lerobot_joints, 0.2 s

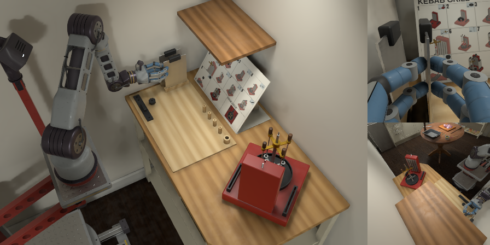R joints -48 47 124 54 -78 85, 832 301 156, 99 -8 -11, -9 -100 -4, 0, tips 18 -9 147, 18 8 148, -18 9 147, -18 -8 147. Torso joints 391. Base. Camera 336 -1010 1421, 26 59 -77, 89 -45 -5
{"j1.pos": -47.6, "j2.pos": 47.1, "j3.pos": 123.8, "j4.pos": 53.6, "j5.pos": -77.9, "j6.pos": 84.8, "grip.pos": 0, "thumb_x.pos": 18.3, "thumb_y.pos": -8.6, "thumb_z.pos": 147.1, "index_x.pos": 18.4, "index_y.pos": 7.7, "index_z.pos": 147.8, "middle_x.pos": -18.4, "middle_y.pos": 8.8, "middle_z.pos": 147.3, "ring_x.pos": -18.4, "ring_y.pos": -7.5, "ring_z.pos": 147.3, "t1.pos": 391.2, "forward.pos": 0.0, "left.pos": 0.0, "turn_left.pos": 0.0}

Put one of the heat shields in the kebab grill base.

{"j1.pos": -47.6, "j2.pos": 47.1, "j3.pos": 123.8, "j4.pos": 53.6, "j5.pos": -77.9, "j6.pos": 84.8, "grip.pos": 0, "thumb_x.pos": 18.3, "thumb_y.pos": 23.1, "thumb_z.pos": 125.4, "index_x.pos": 18.4, "index_y.pos": -34.8, "index_z.pos": 113.6, "middle_x.pos": -18.4, "middle_y.pos": -33.9, "middle_z.pos": 114.0, "ring_x.pos": -18.4, "ring_y.pos": 33.5, "ring_z.pos": 114.6, "t1.pos": 391.2, "forward.pos": 0.2, "left.pos": 0.0, "turn_left.pos": 0.0}
